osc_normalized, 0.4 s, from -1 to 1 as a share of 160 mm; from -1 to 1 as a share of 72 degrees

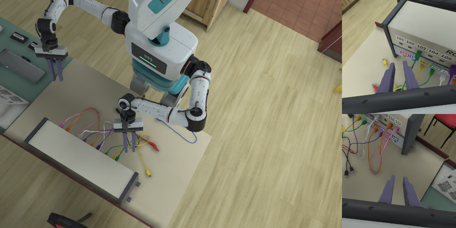R 445 -344 1029, 42 28 -87, 55 -84 0, 24. L 524 165 991, 48 38 -79, 64 -77 1, 24. Base. Camera 711 346 2099, -38 -10 -92, -54 83 13

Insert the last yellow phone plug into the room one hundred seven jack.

[0.000, 0.000, 0.000, 0.000, 0.000, 0.000, 0.63, 0.057, 0.555, -0.285, -0.001, 0.002, 0.207, 0.63, 0.000, 0.000, 0.000]
